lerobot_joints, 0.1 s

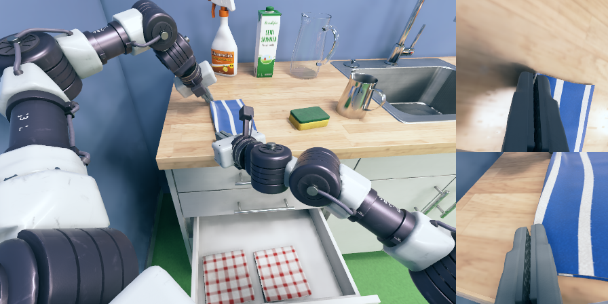R joints 73 -10 -79 93 -25 -38 -97, 457 378 453, 36 88 -31, 93 -37 1, 2. L joints 128 71 -119 88 -66 -1 -20, 586 530 446, 57 6 -82, 68 -60 42, 2. Torso joints 559. Head 40 41. Camera 119 58 805, 57 48 -66, 65 -76 0
{"right_j1.pos": 73.1, "right_j2.pos": -10.4, "right_j3.pos": -78.9, "right_j4.pos": 92.6, "right_j5.pos": -25.5, "right_j6.pos": -38.0, "right_j7.pos": -97.0, "right_grip.pos": 2, "left_j1.pos": 127.9, "left_j2.pos": 70.9, "left_j3.pos": -118.5, "left_j4.pos": 87.6, "left_j5.pos": -65.5, "left_j6.pos": -1.3, "left_j7.pos": -19.9, "left_grip.pos": 2, "t1.pos": 558.9, "pan.pos": 40.3, "tilt.pos": 41.3}

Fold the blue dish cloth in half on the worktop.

{"right_j1.pos": 73.3, "right_j2.pos": -10.6, "right_j3.pos": -78.7, "right_j4.pos": 93.1, "right_j5.pos": -26.0, "right_j6.pos": -38.5, "right_j7.pos": -96.4, "right_grip.pos": 12, "left_j1.pos": 128.4, "left_j2.pos": 71.1, "left_j3.pos": -118.4, "left_j4.pos": 87.8, "left_j5.pos": -66.3, "left_j6.pos": -1.5, "left_j7.pos": -19.6, "left_grip.pos": 12, "t1.pos": 558.9, "pan.pos": 40.3, "tilt.pos": 41.4}
